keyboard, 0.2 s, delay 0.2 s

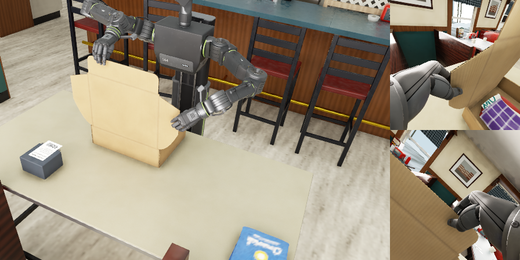R -307 591 1250, -14 88 -45, -26 -47 -84, 0, tips 13 29 104, 18 42 105, 3 41 104, -11 39 102, -24 42 92. L -14 755 1114, -55 70 45, 63 0 77, 0, tips 13 -31 105, 18 -42 105, 3 -42 103, -10 -38 102, -24 -40 92. Base. Camera 1031, 5 58 82, 100 -9 0

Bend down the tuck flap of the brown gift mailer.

R> d4 f4 w9 k5 q3 j1 L> w1
